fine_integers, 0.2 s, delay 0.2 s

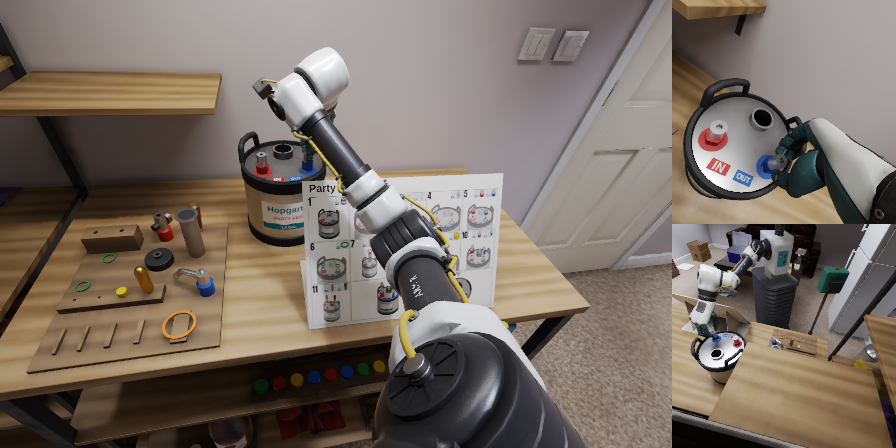R 486 -613 240, -1 -1 -100, 66 -75 0, 20, tips 15 29 124, 24 64 125, 6 64 125, -10 41 58, -22 40 53. Base. Head -56 38. Camera 82 -78 609, 38 -65 -65, -83 -56 7
48610,-61312,24007,29409,11007,-165,1955,1508,2949,12413,2376,6419,12511,574,6388,12511,-975,4097,5775,-2177,3978,5265,0,0,0,-9787,6627

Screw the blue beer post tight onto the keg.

48709,-61147,24014,22692,21800,-63,2048,1490,2910,12408,2365,6410,12500,573,6426,12514,-976,4120,5705,-2090,4049,5195,-2,0,0,-9779,6627
